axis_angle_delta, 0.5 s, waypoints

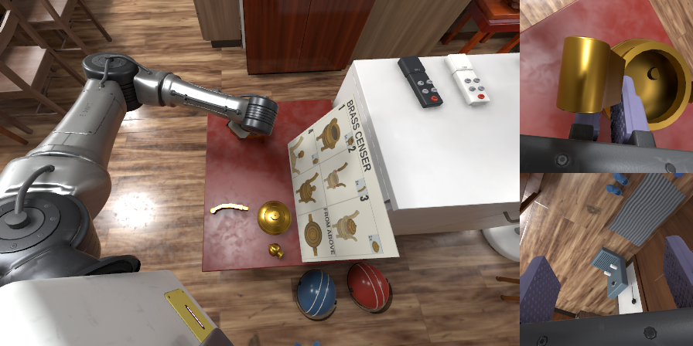R 305 -457 468, 0 0 -100, 0 -100 0, 94. L 443 363 185, 8 62 -78, 99 7 16, 13. Base. Head 44 68. Camera 201 39 743, 27 26 -93, 69 -72 0

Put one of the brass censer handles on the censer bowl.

right position: 0.0 0.0 0.0
left position: 0.0 0.0 -1.2; rotation: -0.47 0.84 0.25 0.1; gripper: 0.0
base: 0.0 0.0 0.0
